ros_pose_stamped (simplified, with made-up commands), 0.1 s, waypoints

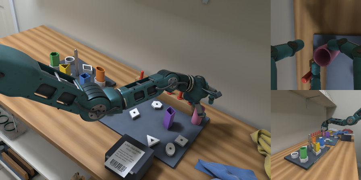R 707 -323 95, 46 -32 -83, -68 47 -56, 50, tips 0 -34 152, 28 16 152, -29 17 152. Base. Camera -79 -485 711, 68 41 -61, 58 -81 10
pose: {position: {x: 0.7072, y: -0.3231, z: 0.0947}, orientation: {x: -0.444, y: 0.847, z: -0.258, w: 0.136}}
gripper: {position: 0.0498}
thumb: {thumb_x: 0.0000, thumb_y: -0.0335, thumb_z: 0.1521}
index: {index_x: 0.0285, index_y: 0.0165, index_z: 0.1520}
middle: {middle_x: -0.0287, middle_y: 0.0166, middle_z: 0.1521}
base: {forward: 0.0000, left: 0.0000, turn_left: 0.000}

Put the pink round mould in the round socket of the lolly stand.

pose: {position: {x: 0.7070, y: -0.3232, z: 0.0952}, orientation: {x: -0.448, y: 0.845, z: -0.257, w: 0.138}}
gripper: {position: 0.0403}
thumb: {thumb_x: 0.0000, thumb_y: -0.0294, thumb_z: 0.1523}
index: {index_x: 0.0238, index_y: 0.0135, index_z: 0.1527}
middle: {middle_x: -0.0247, middle_y: 0.0146, middle_z: 0.1521}
base: {forward: 0.0001, left: 0.0000, turn_left: 0.000}
